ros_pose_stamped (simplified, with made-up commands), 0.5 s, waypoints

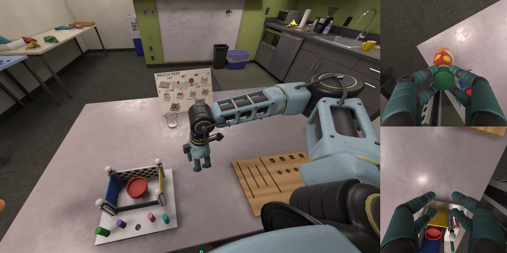R 363 -177 960, 0 1 -100, -100 5 0, 30, tips 19 -23 131, 19 23 131, -19 23 131, -19 -22 131. L 491 471 1146, 0 0 -100, 74 -67 0, 16, tips 19 16 130, 19 -16 130, -19 -12 130, -19 12 130. Base. Camera 128 -34 1425, 64 -31 -71, -43 -90 0
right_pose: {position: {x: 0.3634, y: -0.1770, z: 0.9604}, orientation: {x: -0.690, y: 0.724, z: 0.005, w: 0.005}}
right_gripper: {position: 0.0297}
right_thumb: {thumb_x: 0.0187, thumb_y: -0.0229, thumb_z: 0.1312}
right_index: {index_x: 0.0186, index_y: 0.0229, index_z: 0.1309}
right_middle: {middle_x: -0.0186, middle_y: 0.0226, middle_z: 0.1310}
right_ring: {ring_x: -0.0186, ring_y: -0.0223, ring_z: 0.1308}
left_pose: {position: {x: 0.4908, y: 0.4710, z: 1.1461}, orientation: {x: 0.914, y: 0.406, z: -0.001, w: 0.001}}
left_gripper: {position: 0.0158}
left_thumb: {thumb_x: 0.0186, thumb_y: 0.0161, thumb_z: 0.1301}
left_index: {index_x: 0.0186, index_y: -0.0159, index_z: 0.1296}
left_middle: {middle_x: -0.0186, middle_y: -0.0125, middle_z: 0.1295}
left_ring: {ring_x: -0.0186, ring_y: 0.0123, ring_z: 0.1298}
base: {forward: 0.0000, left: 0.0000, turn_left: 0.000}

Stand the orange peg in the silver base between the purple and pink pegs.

right_pose: {position: {x: 0.3485, y: -0.4012, z: 0.9531}, orientation: {x: -0.707, y: 0.707, z: -0.001, w: -0.001}}
right_thumb: {thumb_x: 0.0187, thumb_y: -0.0227, thumb_z: 0.1311}
right_index: {index_x: 0.0186, index_y: 0.0227, index_z: 0.1309}
right_middle: {middle_x: -0.0186, middle_y: 0.0229, middle_z: 0.1311}
right_ring: {ring_x: -0.0186, ring_y: -0.0219, ring_z: 0.1309}
left_pose: {position: {x: 0.4903, y: 0.4703, z: 1.1482}, orientation: {x: 0.914, y: 0.406, z: 0.000, w: 0.001}}
left_gripper: {position: 0.0004}
left_thumb: {thumb_x: 0.0174, thumb_y: -0.0088, thumb_z: 0.1172}
left_index: {index_x: 0.0256, index_y: 0.0201, index_z: 0.1051}
left_middle: {middle_x: -0.0106, middle_y: 0.0155, middle_z: 0.1135}
left_ring: {ring_x: -0.0106, ring_y: -0.0167, ring_z: 0.1128}
base: {forward: 0.0000, left: -0.0002, turn_left: 0.000}
